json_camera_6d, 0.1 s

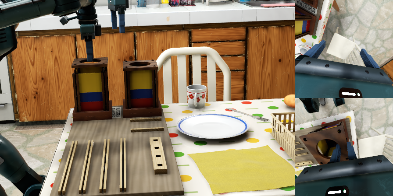R -203 -144 1626, 4 96 29, -7 -29 95, 21. L -117 -281 1833, 4 96 29, -31 -26 91, 110. Base. Camera 532, -3 -96 -29
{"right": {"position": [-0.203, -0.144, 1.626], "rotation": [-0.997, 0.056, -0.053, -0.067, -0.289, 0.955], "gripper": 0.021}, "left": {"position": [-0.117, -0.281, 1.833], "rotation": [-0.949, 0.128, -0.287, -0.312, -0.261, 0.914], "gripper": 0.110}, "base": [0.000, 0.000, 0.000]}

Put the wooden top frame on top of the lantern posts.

{"right": {"position": [-0.203, -0.143, 1.626], "rotation": [-0.996, 0.058, -0.062, -0.076, -0.289, 0.954], "gripper": 0.000}, "left": {"position": [-0.117, -0.281, 1.833], "rotation": [-0.949, 0.128, -0.287, -0.312, -0.261, 0.914], "gripper": 0.110}, "base": [0.000, 0.000, 0.000]}
